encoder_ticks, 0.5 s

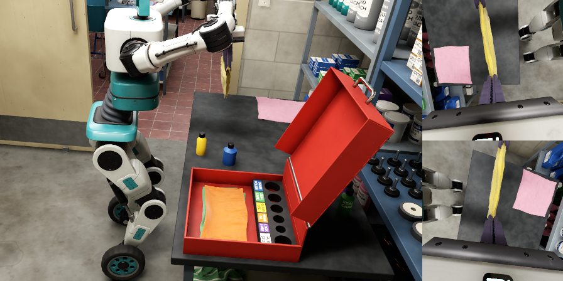R joints 119 30 -92 107 -69 86 -8, 413 -60 248, 15 12 -98, 99 -9 14, 2. L joints 115 44 -88 108 -70 91 -30, 431 142 247, 13 -16 -98, -98 10 -14, 2. Torso joints 325. Base. Camera 80 -1517 780, 17 84 -51, 99 -15 9
3406,2391,1005,3263,1265,3028,1958,2,3351,2548,1046,3272,1250,3086,1704,2,325,0,0,2048

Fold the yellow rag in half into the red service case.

3406,2393,1005,3265,1264,3028,1957,0,3351,2547,1046,3273,1249,3086,1705,0,325,0,0,1988
